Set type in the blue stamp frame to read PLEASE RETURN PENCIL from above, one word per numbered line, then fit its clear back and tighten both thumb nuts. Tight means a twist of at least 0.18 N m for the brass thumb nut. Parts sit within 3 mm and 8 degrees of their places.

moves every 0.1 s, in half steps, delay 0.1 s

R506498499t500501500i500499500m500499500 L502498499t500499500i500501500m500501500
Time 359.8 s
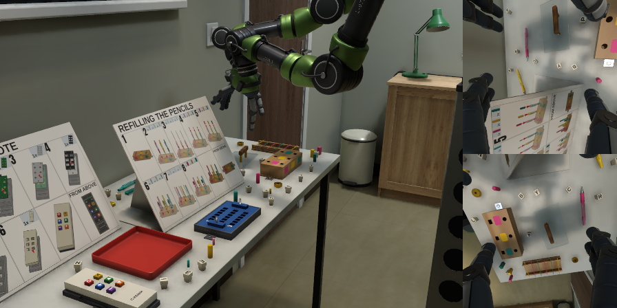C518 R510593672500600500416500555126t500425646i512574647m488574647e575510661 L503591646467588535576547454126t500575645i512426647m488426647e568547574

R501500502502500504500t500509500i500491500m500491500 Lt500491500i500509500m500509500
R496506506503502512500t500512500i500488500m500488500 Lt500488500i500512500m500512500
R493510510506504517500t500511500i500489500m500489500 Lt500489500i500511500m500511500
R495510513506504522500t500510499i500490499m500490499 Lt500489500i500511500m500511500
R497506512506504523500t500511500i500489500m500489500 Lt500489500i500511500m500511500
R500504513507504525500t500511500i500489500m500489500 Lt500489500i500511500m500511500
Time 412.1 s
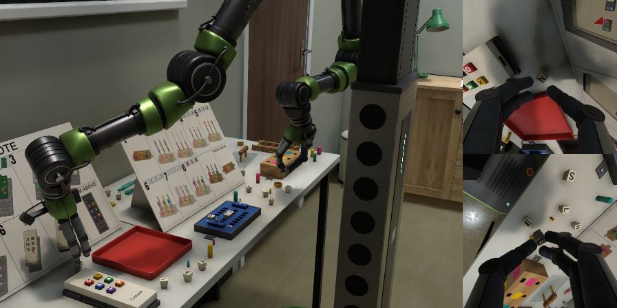C518 R541625613470595509407473474005t500487645i512515646m488505645e599555667 L419633499525597500448513585019t500518646i512482647m488483647e483541523

R427498380502584481500
R426498378509584481500
R425496376512584483500
R425496376515584489500
R428500379514582496500
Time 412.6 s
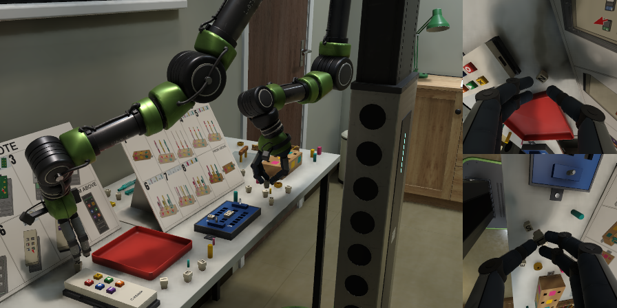C518 R526625589491597524407483532005t500487645i512515646m488505645e575558642 L419633499525597500448513585019t500518646i512482647m488483647e483541523

R431510384513580500500
R446520406511568504500
R465528439509550505500
R485530472504530505500
R496528491
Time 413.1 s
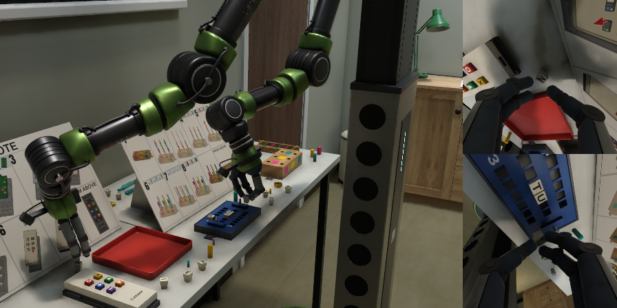C518 R512628567508594534435479573005t500487645i512515646m488505645e555551621 L419633499525597500448513585019t500518646i512482647m488483647e483542523

R502520499499506503500
hold
hold
hold
hold
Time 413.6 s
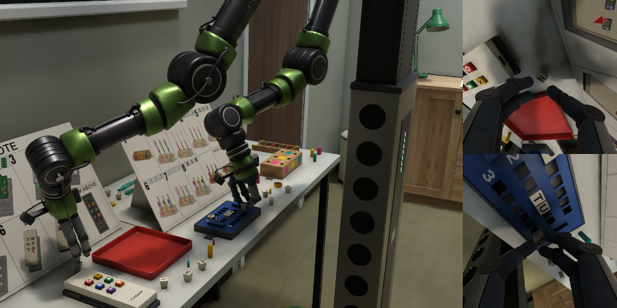C518 R512632566509593534440478577005t500487645i512515646m488505645e554550620 L419633499525597500448513585019t500518646i512482647m488483647e483542523

L503498501
R504502500 L503502501498498501500
R506504499501498497500 L503506501
R506506499 L504510500498496501500
R505506497501498497500 L503512501
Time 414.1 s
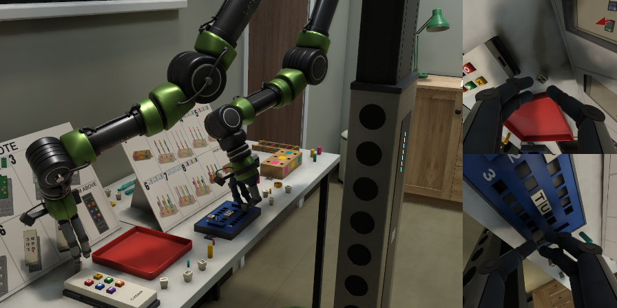C518 R512632566510593534439478576005t500487645i512515646m488505645e554550620 L419634499525597500447513584019t500518646i512482647m488483647e483542523

R504508500 L503514501
R504508500 L503512501
R503508501 L503512501
R503508501 L503510501
R503508501 L504512500
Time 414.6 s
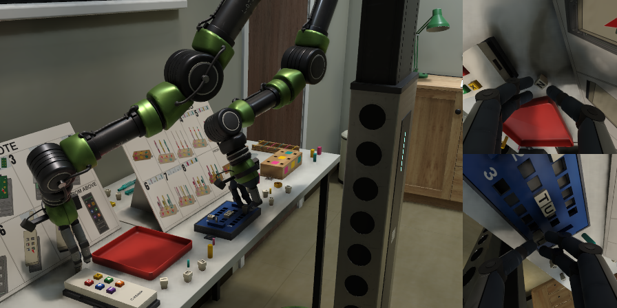C518 R512634566510593535439478576005t500487645i512515646m488505645e553549618 L419637499524597500446513583019t500518646i512482647m488483647e482540522

R503506501 L503508501
L503504501
L503500501
hold
hold
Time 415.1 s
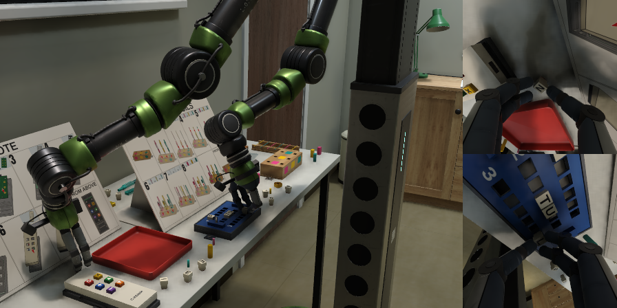C518 R512635566510593535439478576005t500487645i512515646m488505645e552549618 L419639499524597500446513583019t500518646i512482647m488483647e480539521

hold
hold
hold
L503496503
hold
hold
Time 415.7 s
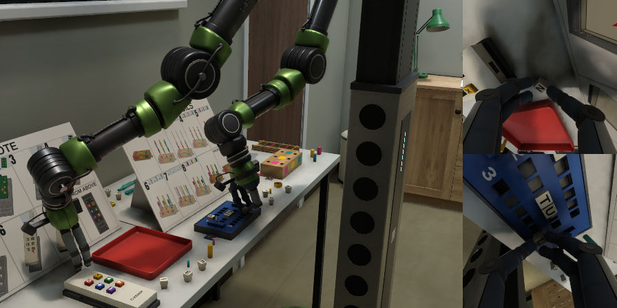C518 R512635566510593535439478576005t500487645i512515646m488505645e552549618 L419639499524597500446513583019t500518646i512482647m488483647e480539521

hold
Rt500502499i500497499 Lt500494500i500506500m500505500
Rt500501500i500499500
Rt500499500i500501500m500501500 L503496501t500494500m500505500
Rt500497500i500502500m500503500 Lt500499500i500501500m500505500
